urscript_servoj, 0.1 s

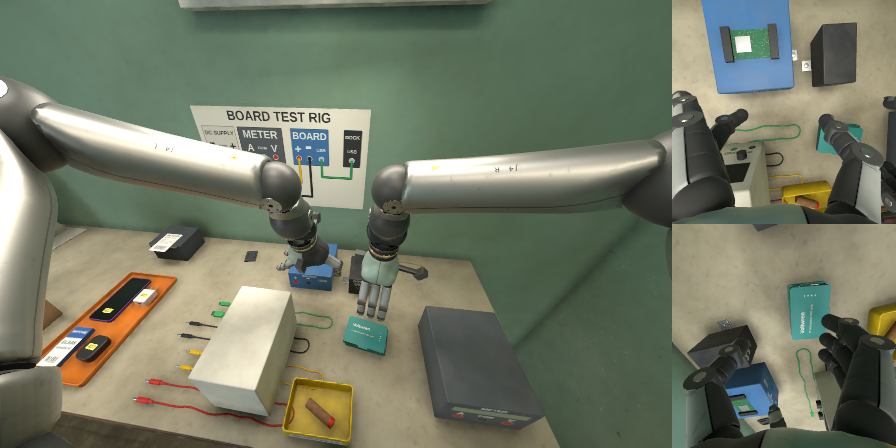R joints 116 12 -111 101 -70 21 6, 494 -15 125, 1 1 -100, -99 13 -1, 84, tips 0 -52 145, 23 50 146, 0 50 147, -23 50 147. L joints 127 34 -121 122 -60 -1 -100, 532 138 150, 36 -7 -93, -10 -99 3, 83, tips 0 51 145, 23 -98 133, 0 -50 146, -23 -101 131. Torso joints 672. Base. Camera 141 17 594, 79 15 -59, 18 -98 0
servoj([2.0216, 0.2069, -1.9343, 1.7598, -1.2189, 0.3727, 0.0989]) # right
rq_move(86) # right
set_thumb([0.000, -0.052, 0.145]) # right
set_index([0.023, 0.050, 0.146]) # right
set_middle([0.000, 0.050, 0.147]) # right
set_ring([-0.023, 0.050, 0.147]) # right
servoj([2.2112, 0.5951, -2.1161, 2.1375, -1.0543, -0.0098, -1.7486]) # left
rq_move(86) # left
set_thumb([0.000, 0.051, 0.145]) # left
set_index([0.023, -0.098, 0.133]) # left
set_middle([0.000, -0.050, 0.146]) # left
set_ring([-0.023, -0.101, 0.131]) # left
set_torso([0.672])
set_base([0.000, 0.000, 0.0000])

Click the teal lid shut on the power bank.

servoj([1.9918, 0.2371, -1.9175, 1.8834, -1.2059, 0.2876, 0.2088]) # right
set_middle([0.000, 0.049, 0.147]) # right
set_ring([-0.023, 0.049, 0.146]) # right
servoj([2.1363, 0.6040, -2.0791, 2.0503, -0.9951, 0.0531, -1.6670]) # left
rq_move(88) # left
set_index([0.023, -0.102, 0.129]) # left
set_middle([0.000, -0.050, 0.147]) # left
set_ring([-0.023, -0.103, 0.129]) # left
set_base([0.000, 0.000, 0.0003])
